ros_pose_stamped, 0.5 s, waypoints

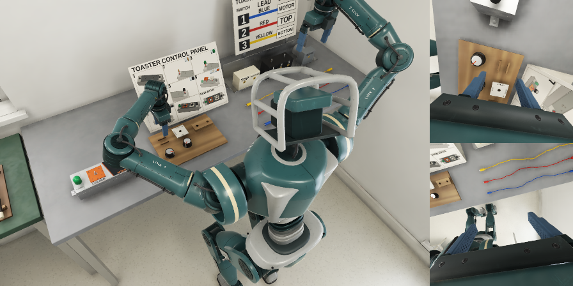R 336 -344 431, 0 0 -100, 0 -100 0, 110. L 501 216 111, 1 1 -100, 100 2 1, 65. Base. Camera -277 458 1016, 52 -34 -78, -51 -86 4
right_pose: {position: {x: 0.3357, y: -0.3437, z: 0.4310}, orientation: {x: 1.000, y: 0.000, z: 0.000, w: 0.000}}
right_gripper: {position: 0.1100}
left_pose: {position: {x: 0.5007, y: 0.2158, z: 0.1107}, orientation: {x: 0.698, y: 0.716, z: 0.004, w: 0.000}}
left_gripper: {position: 0.0649}
base: {forward: 0.0000, left: 0.0000, turn_left: 0.000}

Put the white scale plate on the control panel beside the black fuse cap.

right_pose: {position: {x: 0.3358, y: -0.3438, z: 0.4309}, orientation: {x: 1.000, y: 0.000, z: 0.000, w: 0.000}}
left_pose: {position: {x: 0.5144, y: 0.1336, z: 0.0826}, orientation: {x: 0.698, y: 0.716, z: 0.003, w: 0.003}}
base: {forward: 0.0004, left: -0.0006, turn_left: 0.000}
